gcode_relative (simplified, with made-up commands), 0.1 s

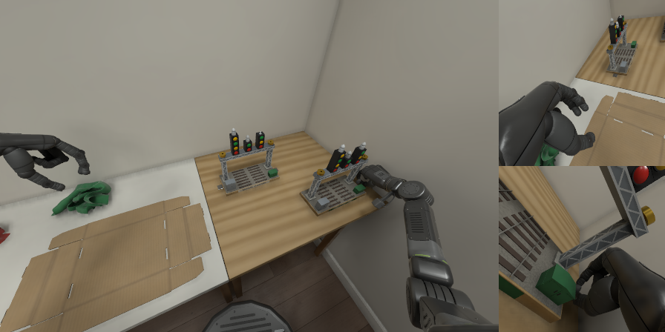R 542 -571 25, 48 -20 -86, 86 31 41, 3, tips 15 33 124, 16 58 125, 6 44 66, -10 41 58, -21 41 53. L 420 354 300, -13 -24 -96, -90 45 1, 36, tips 15 -21 124, 24 -72 126, 6 -72 125, -10 -40 66, -22 -39 60. Base. Head -8 40. Camera 111 -11 589, 71 -10 -70, -13 -99 1

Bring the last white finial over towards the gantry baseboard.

T1 G91 G1 X-1.1 Y-0.3 Z2.6 A0.0 B0.0 C0.0 S0.0
T1 M100 (ring) -0.9 1.2 -0.2
